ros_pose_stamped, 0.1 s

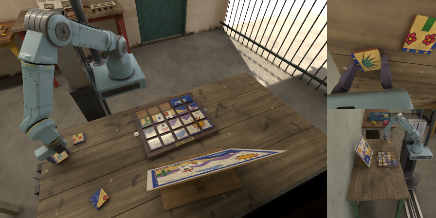R -288 -418 15, 0 1 -100, 93 38 0, 51. Base. Camera 8 -899 656, 22 63 -75, 93 -37 -4
pose: {position: {x: -0.2876, y: -0.4183, z: 0.0148}, orientation: {x: -0.559, y: -0.829, z: -0.003, w: 0.003}}
gripper: {position: 0.0512}
base: {forward: 0.0000, left: 0.0000, turn_left: 0.000}

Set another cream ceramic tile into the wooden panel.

pose: {position: {x: -0.2856, y: -0.4181, z: 0.0328}, orientation: {x: -0.562, y: -0.827, z: -0.003, w: 0.003}}
gripper: {position: 0.0465}
